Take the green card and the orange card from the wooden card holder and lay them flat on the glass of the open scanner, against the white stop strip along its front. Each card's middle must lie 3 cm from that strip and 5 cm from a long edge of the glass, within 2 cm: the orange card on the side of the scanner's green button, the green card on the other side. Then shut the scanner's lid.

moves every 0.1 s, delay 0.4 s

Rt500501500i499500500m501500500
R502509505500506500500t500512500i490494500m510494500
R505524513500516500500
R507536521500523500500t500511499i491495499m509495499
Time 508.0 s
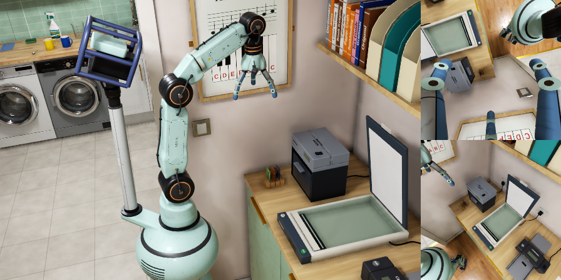C531 R528672616501600500415500553142t500418647i571541647m429541647e457654589

R509542525500527500500t500507499i491495499m509495499
R510544525500529500500t500506500i490495500m510495500
R510545526500530500500t500505500i490494500m510494500
R510546526501531500500t500506500i489494500m511494500
R510546526501531499500t500507500i490494500m510494500
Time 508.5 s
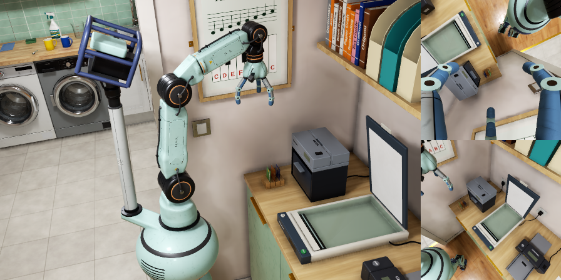C531 R530687624500600500435501576120t500432646i559534647m441534647e456654589

R509545526500530499500t500508500i490494500m510494500
R509544526500529500500t500508500i490494500m510494500
R510545525501530500500t500508500i490494500m510494500
R510546526501531500500t500509500i490494500m510494500
R510545526500530500500t500509500i490494500m510494500
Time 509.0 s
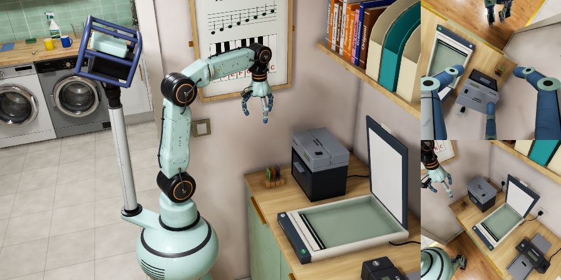C531 R535712639500600499488501599090t500442647i543525647m457525647e461655593

R510545526500530499500t500512500i490494500m510494500
R509544526501530499500t500512500i489494500m511494500
R509545525501530500500t500512500i489494500m511494500
R510545525500530500500t500512500i489494500m511494500
R510546526500530499500t500512500i495497500m505497500
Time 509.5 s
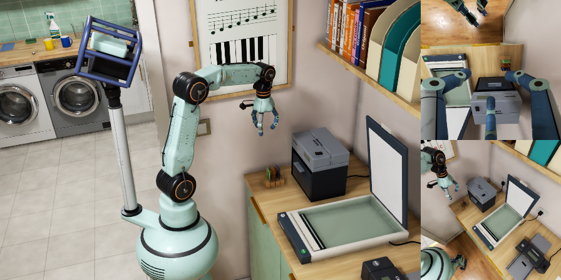C531 R540737654500600499543501590058t500456647i529517647m471517647e471659602

R509545526501529499500t500512500i495497500m505497500
R509542524501528499500t500512500
R508536521501525500500t500504498i492495497m508495497
R507529517501520500500t500513493i480488488m520488488
R504517510500512499500t500504498i494497497m506497497
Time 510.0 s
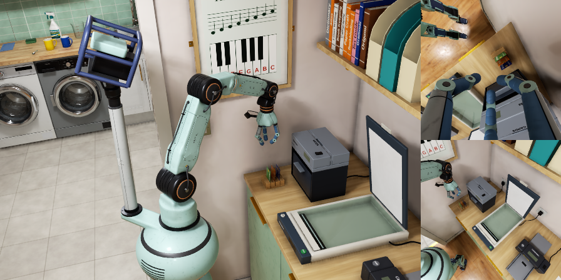C531 R544762668500600499585501553028t500475647i517510647m483510647e483667615

R501507504t500511496i490494494m510494494
R500501500501501500500t500512495i486493491m514493491
Rt500495503i504503503m496503503
Rt500493505i509507505m491507505
R500508500i509507505m491507505
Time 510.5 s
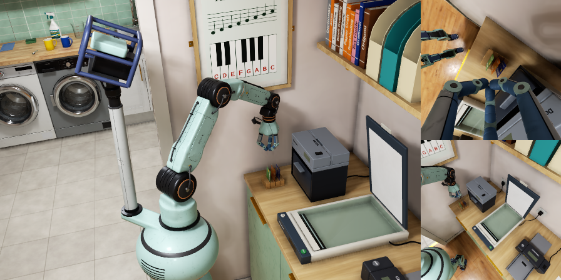C531 R547775676500600499597500525002t500487643i507503642m493503642e489674623

R499520501
R498530501500501500500
R498535500
R498536500500501500500
R499532500
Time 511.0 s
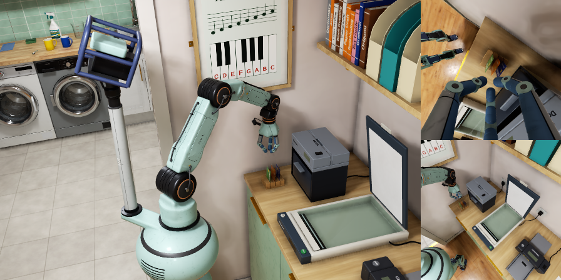C531 R547780675500600500597500524017t500483647i514508646m486508646e490675624

R499527500
R499522500
R500516500
R500512500
R500507500
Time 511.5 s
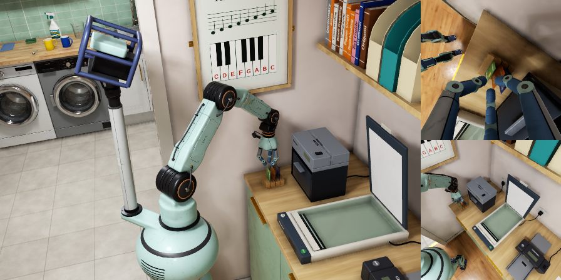C531 R546798675499600500597501523018t500483647i515508647m485508647e495682628

R500503500
hold
hold
Rt500502500i499499500m501499500
Rt500506500i495497500m505497500
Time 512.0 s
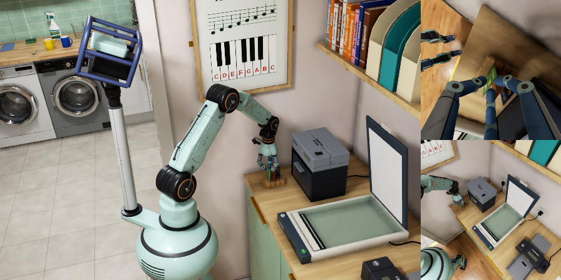C531 R546803676500600500597500523018t500483647i515508647m485508647e497684630

hold
Rt500506500i495497500m505497500
Rt500506500i495497500m505497500
Rt500506500i495497500m505497500
Rt500501499i497498499m506497499
Rt500504498i496497498m504497498
Rt500507496i493495495m506495495
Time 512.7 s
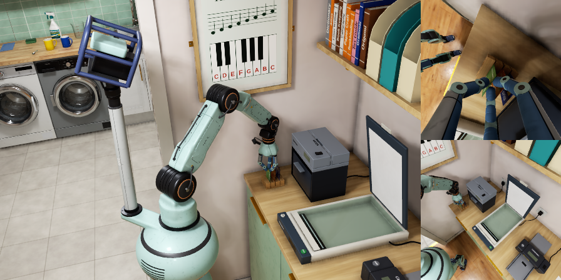C531 R546803676500600500597500523006t500489647i510506647m490506647e497684630

Rt500511494i490493493m509493493
Ri489493493
R500495500i490493494
R500486500i491493494m509493494
R500475500
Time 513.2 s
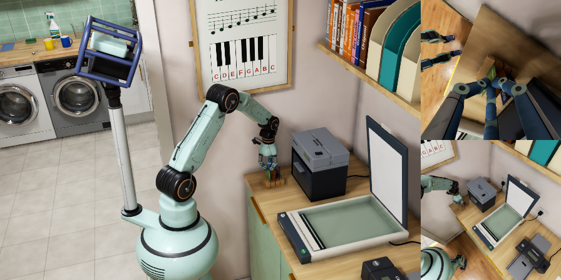C531 R546803676500600500597500523000t500491647i507505647m494505647e497684630

R500464500
R500461500
R500463500
R500475500
R500490500i492492494m508492494
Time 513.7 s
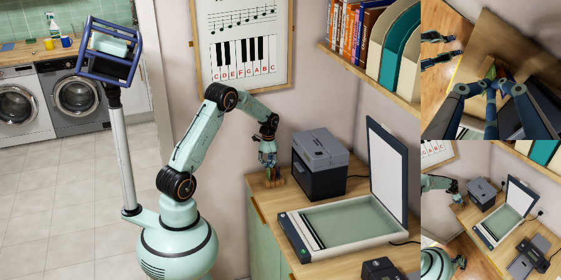C531 R546795676500600500597500523000t500492647i506504646m494504646e493680627

R500499500
hold
hold
R503499490502504503500
R508497474505511507500
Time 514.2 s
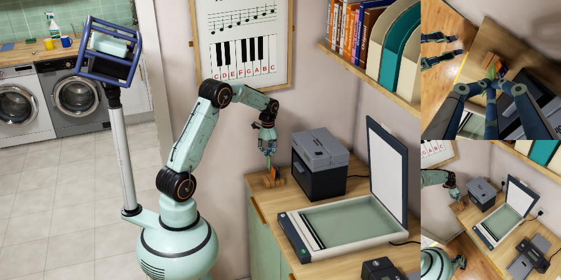C531 R546782676500600500597500523000t500492647i506504646m494504646e490676624

R513495460507516511500
R514494452509519513500
R515494449509521514500
R514494449509521515500
R515496450509521515500
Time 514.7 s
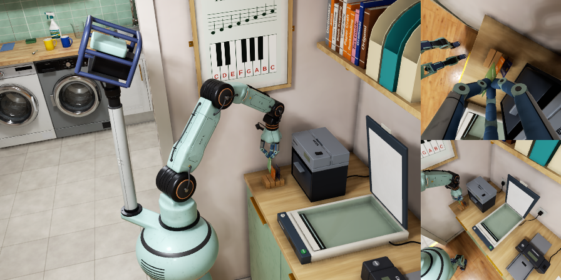C531 R549781666491599507599509509000t500492647i506504646m494504646e494674618

R516498450509520514500
R517502452509521514500
R517508454509521514500
R518513456509520514500i493492494m507492494
R519517459509520514500
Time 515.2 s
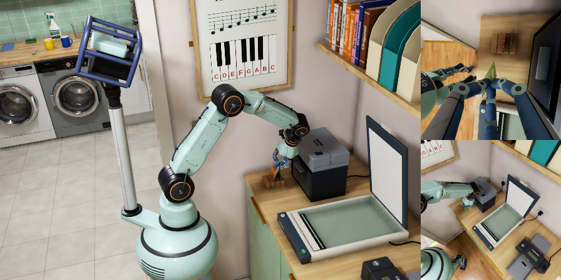C531 R557778642473592529591534477000t500492647i506504646m494504646e501674604

R520520460509521514500
R520521460509521514500
R519521459510521514500
R519521460510521514500
R519522461509520514500
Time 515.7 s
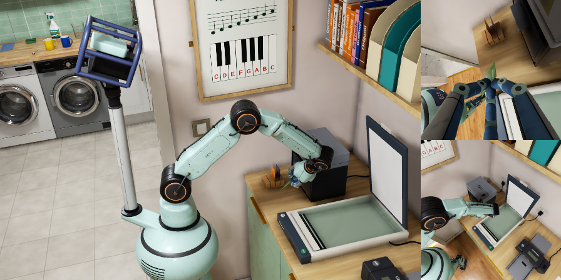C531 R569785616466574558560564453000t500492647i506504646m494504646e519687584

R518523462508520513500
R513524471506515510500t500510495i494492495m506492495
R507525484504509505500
R503521495
R501514499500501500500
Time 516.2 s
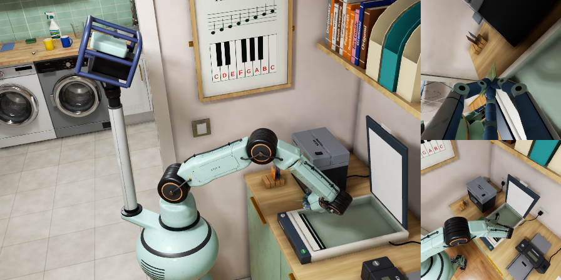C531 R580796595476554581520584450000t500492647i506504646m494504646e530707564

R500508500
hold
hold
R500500500
R500501498
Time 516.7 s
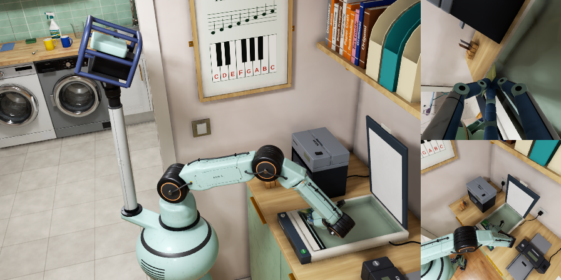C531 R582805591480550584511587452000t500492647i506504646m494504646e533716559

R500503495
R500503494
R500502495
Rt500511495i495492496m505491496
hold
hold
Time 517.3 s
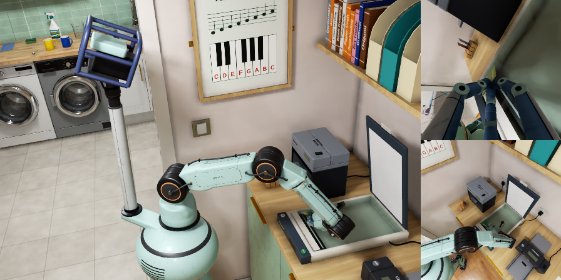C531 R582807589480550584511587451000t500492647i506504646m494504646e533717558

R500502500t500506497i497496498m503496498
R500504500t500500499i500500499m500500499
R501506499t500498500i502501500m498501500
R501507495t500496500i504502500m496502500
R503505484t500492500i507504500m492504500
R505499475t500492499i507504500
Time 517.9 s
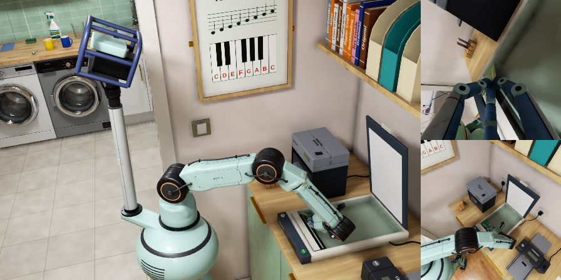C531 R582808589480550584511587451001t500491647i507504646m493504647e533718558

R504487478t500495499i505502500
R501476489500499500500t500499499m498501500
R497473496497494496500t500501500
R492474498494487491500
R488472499492482488500
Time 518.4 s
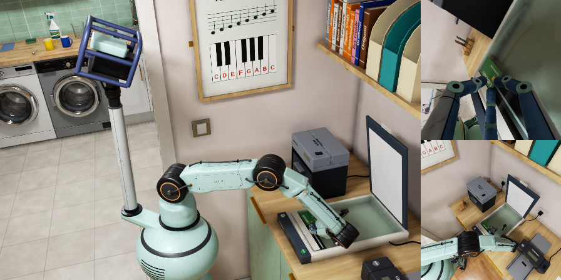C531 R584807580480550584511587452018t500482646i514508646m486508646e533722554

R486469501491480487500
R486471511490479486500
R485475522490479486500
R485481537491479486500
R486487549491479487500
